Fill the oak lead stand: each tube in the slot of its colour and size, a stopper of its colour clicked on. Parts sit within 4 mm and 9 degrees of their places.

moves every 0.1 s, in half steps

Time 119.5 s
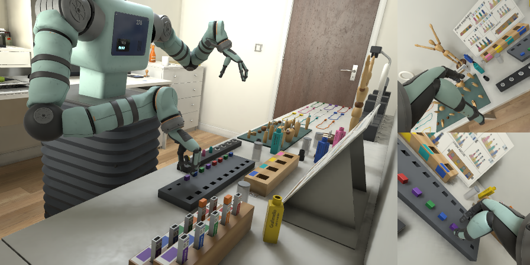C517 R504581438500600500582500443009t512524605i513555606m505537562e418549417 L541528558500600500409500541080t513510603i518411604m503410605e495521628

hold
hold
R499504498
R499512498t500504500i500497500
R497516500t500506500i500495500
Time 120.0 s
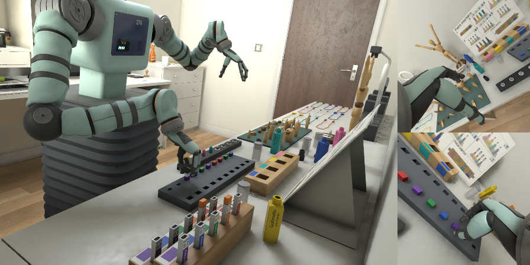C517 R504583437500600500582500443009t512524605i513554606m505537562e418549417 L541528558500600500409500541080t513510603i518411604m503410605e495521628

R496516498t500506500i500494500
R497510500t500506500i500494500
R497504500t501506500i501494500
Rt501503499i501496499
Rt501507497i501493497m500499499
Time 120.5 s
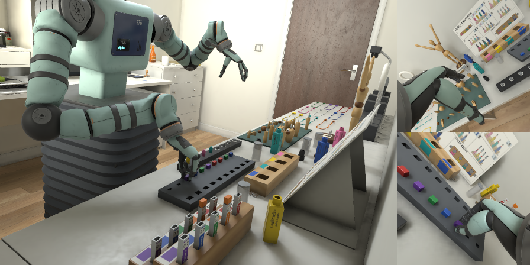C517 R503586437500600500582500443000t513530605i513549606m505537562e417549417 L541528558500600500409500541080t513510603i518411604m503410605e495521628

R500500500t501511495i502489495m500500497
hold
Rm500500497
R497498500m500500497
R497496500
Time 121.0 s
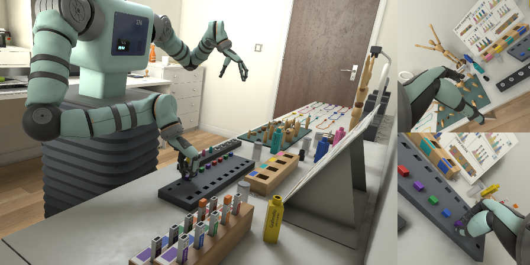C517 R504586437500600500582500443000t512531604i514548605m505537558e417549417 L541528558500600500409500541080t513510603i518411604m503410605e495521628

R497486500
R498474494m500500498
R499468470499500498500e501484479
R500466442e495472461
R498468417t502510497m500500498e487462452
